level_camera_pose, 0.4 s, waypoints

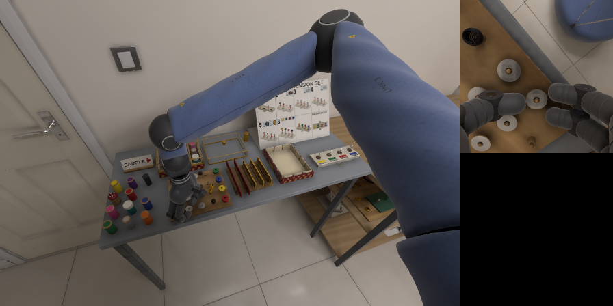R -154 638 371, -1 100 0, -46 -1 -89, 23, tips 0 -23 159, 15 22 160, -15 22 160. Base. Head 4 43. Camera 659, 0 69 73, 100 0 0
R462660343499600500454499411023t500500500i500500500m500500500 B500500500 E500500

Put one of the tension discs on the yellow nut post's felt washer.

R462660343499600500454499411014t500505500i500495500m500495500
